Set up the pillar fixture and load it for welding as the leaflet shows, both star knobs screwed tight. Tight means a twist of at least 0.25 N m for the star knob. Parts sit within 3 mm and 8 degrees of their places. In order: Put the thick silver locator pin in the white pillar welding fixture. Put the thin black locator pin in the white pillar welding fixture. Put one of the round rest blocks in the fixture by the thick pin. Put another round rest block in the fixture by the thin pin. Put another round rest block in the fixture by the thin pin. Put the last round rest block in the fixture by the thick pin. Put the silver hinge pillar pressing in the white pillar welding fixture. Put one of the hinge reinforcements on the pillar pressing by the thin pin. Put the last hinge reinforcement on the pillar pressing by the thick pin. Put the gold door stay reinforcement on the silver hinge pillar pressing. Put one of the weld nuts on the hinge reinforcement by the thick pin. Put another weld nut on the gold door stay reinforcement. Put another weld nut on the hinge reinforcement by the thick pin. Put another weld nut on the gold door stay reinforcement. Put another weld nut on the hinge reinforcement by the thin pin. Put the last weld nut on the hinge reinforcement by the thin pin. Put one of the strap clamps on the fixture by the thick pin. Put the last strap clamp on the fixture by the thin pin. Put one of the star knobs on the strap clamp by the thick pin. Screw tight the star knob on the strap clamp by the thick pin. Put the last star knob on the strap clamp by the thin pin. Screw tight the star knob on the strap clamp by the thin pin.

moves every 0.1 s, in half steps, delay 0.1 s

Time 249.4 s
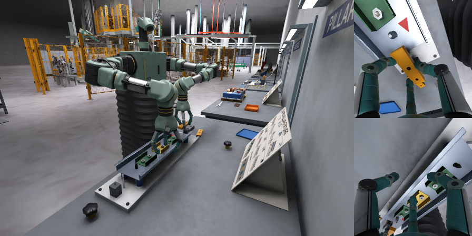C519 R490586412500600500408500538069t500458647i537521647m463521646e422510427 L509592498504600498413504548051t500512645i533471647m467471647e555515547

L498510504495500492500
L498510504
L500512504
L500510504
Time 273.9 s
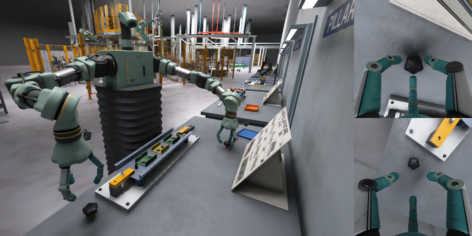C519 R430583353500600500588500453069t500457647i537521647m463522646e374521397 L574611473500600500537501407056t500536647i531482647m469482647e543530533

hold
hold
hold
Lt500495500i495503500m504502500
hold
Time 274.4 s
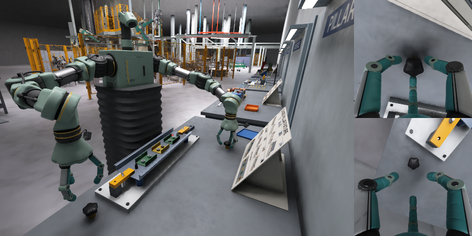C519 R430583353500600500588500453069t500457647i537521647m463522646e374521397 L574611473500600500537500407054t500535647i530482647m469483647e542530533

Lt500495500i495503500m504502500
Lt500495500i495503500m504502500
Lt500495500i495503500m504502500
Lt500495500i495503500m504502500
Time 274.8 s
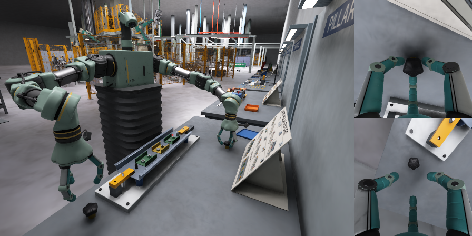C519 R430583353500600500588500453069t500457647i537521647m463522646e374521397 L574611473500600500537500407042t500529647i524486647m475485647e542530533

Lt500500499i500501500m504502500
Lt500501499m504503500
Lt500493498i492505497m505503498
Lt500488497i485508494m510506496
Lt500488497i485508494m510506495
